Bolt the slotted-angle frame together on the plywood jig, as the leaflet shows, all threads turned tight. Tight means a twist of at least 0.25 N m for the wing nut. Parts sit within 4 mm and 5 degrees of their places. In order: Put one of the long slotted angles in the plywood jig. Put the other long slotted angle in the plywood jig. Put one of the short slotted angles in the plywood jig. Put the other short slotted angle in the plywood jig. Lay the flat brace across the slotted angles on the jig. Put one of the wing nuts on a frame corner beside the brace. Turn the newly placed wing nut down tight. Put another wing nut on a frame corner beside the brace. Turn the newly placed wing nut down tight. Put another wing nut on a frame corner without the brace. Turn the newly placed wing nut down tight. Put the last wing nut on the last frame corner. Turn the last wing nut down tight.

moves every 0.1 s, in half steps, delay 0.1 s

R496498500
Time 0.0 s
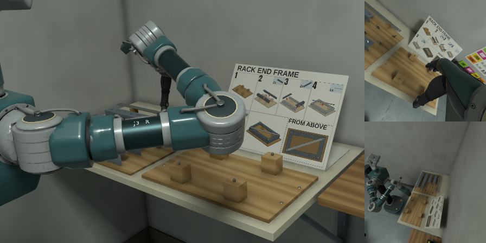C520 R490596542500600501565499576096t515488623i521606624m504606625r487607622l472604602e512579455

R496496500
R496486500e500488498
R498472500e502474496
R498458500e502460496
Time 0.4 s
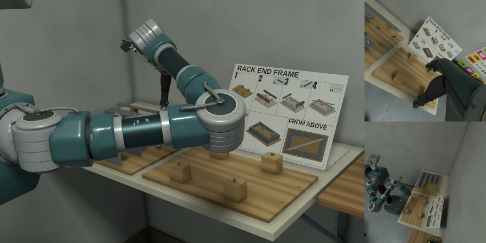C520 R490594542500600501565499576096t515488623i521606624m504606625r487607622l472604602e512579456

R496450498e500454498
R496442498e500450500
R496444500e500450500
R496450500e500452498
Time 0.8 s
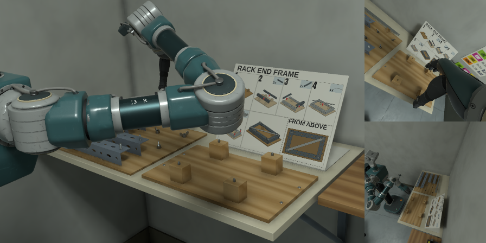C520 R491583542500600501565499576096t515488623i521606624m504606625r487607622l472604602e512569456

R496456500e500458498
R498464500e500466498
R498464500e502464496
R496458500e502458496
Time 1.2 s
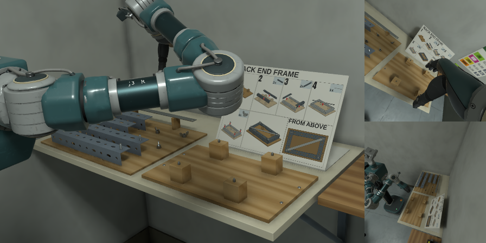C520 R491574542500600501565500576096t515488623i521606624m504606625r487607622l472604602e512560456

R496450498e500454498
R496450498e500456498
R496458500e500460498
R496462500e500464498
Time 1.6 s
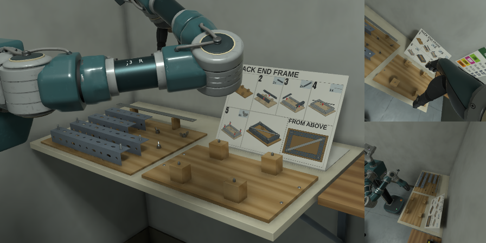C520 R491564542500600501565499576096t515488623i521606624m504606625r487607622l472604602e512550456

R496466500e502468496
R496474500e502470494
hold
hold
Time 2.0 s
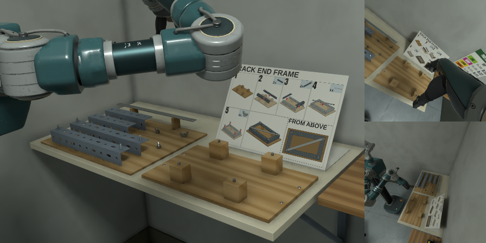C520 R490558542500600501565499576096t515488623i521606624m504606625r487607622l472604602e512543456

hold
hold
R496496500
hold
B503501503
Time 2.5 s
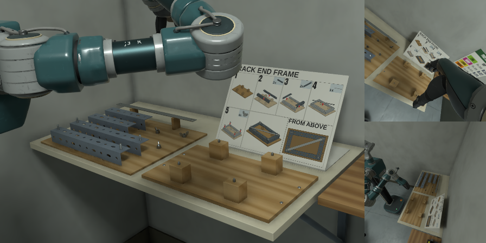C520 R491559542500600501565499576096t515488623i521606624m504606625r487607622l472604602e512542456

B509504508
B516508516
B523512523
B530516530
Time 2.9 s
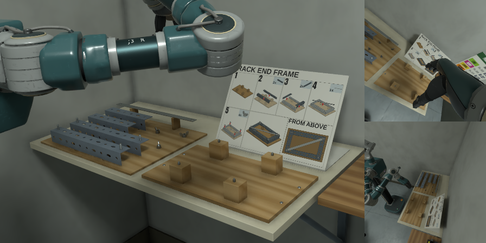C520 R489558550500600501562499578096t515488623i521606624m504606625r487607622l472604602e513542462

B537519536
B542522541
B545524545
B548526548
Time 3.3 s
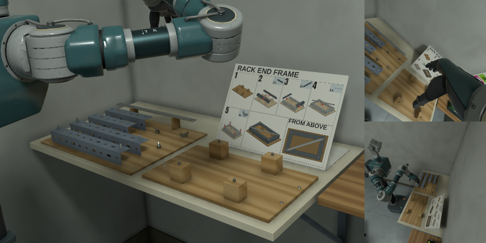C520 R483559579500600501553499585096t515488623i521606624m504606625r487607622l472604602e516542491

B550527551
B552528552
B552528552
B552528552
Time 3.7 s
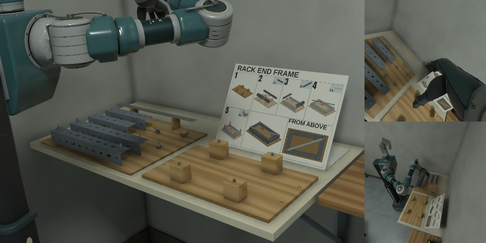C520 R469559616500600501540499592096t515488623i521606624m504606625r487607622l472604602e515542533

B550527550
B547525547
B543523543
B539521539
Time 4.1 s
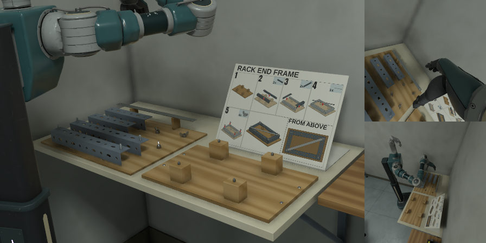C520 R451559650500600501526500596096t515488623i521606624m504606625r487607622l472604602e508542575

B534518534
R498498496 B527514527
B520510521
B513506513
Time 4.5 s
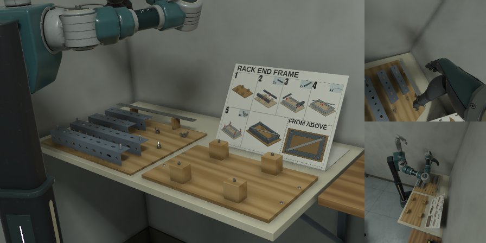C520 R436559670500600500517500598096t515488623i521606624m504606625r487607622l472604602e499542603

B507503506
hold
hold
hold
